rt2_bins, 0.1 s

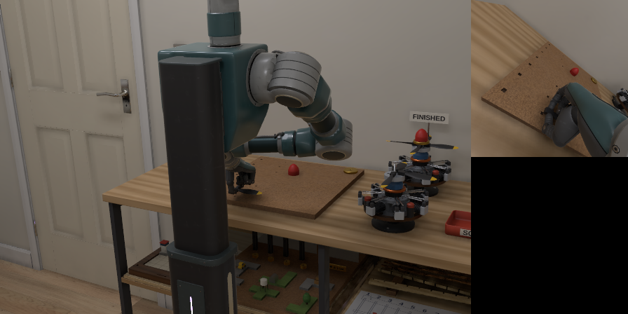R 383 187 29, 6 5 -100, 100 0 6, 1, tips 17 34 106, 18 57 108, 7 44 67, -9 40 59, -21 40 54. Base. Camera -1102 -711 695, 82 49 -30, 50 -86 -5

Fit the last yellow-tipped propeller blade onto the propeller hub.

0 130 113 138 128 128 151 254 128 128 128 128 128 128 128 128 127 127 129 128 128 128 127 128 128 128
